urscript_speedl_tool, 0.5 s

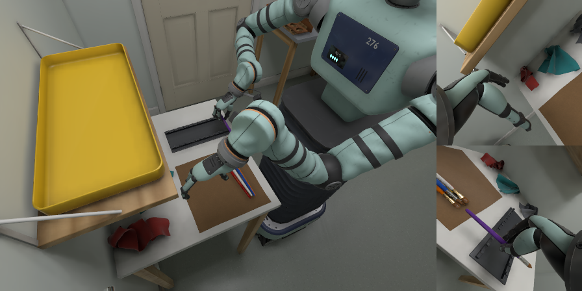R 38 633 602, 0 100 0, -91 0 -42, 6, tips 12 30 105, 17 48 106, 3 49 105. L -15 464 230, 0 100 0, 92 0 40, 81, tips 13 10 103, 18 -89 104, 3 -90 105. Base. Camera 709, 2 80 59, 100 -3 0

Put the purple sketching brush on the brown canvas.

speedl(in_tool([0.156, 0.032, -0.012, 0.01, 0.00, -0.04]), a=5) # right
rq_move(255) # right
set_thumb([0.000, 0.000, 0.000]) # right
set_index([0.000, 0.000, 0.000]) # right
set_middle([0.000, 0.000, 0.000]) # right
speedl(in_tool([-0.001, 0.000, 0.000, 0.00, 0.00, 0.00]), a=5) # left
rq_move(0) # left
set_thumb([0.000, 0.000, 0.000]) # left
set_index([0.000, 0.000, 0.000]) # left
set_middle([0.000, 0.000, 0.000]) # left
set_base([0.000, 0.000, 0.000])
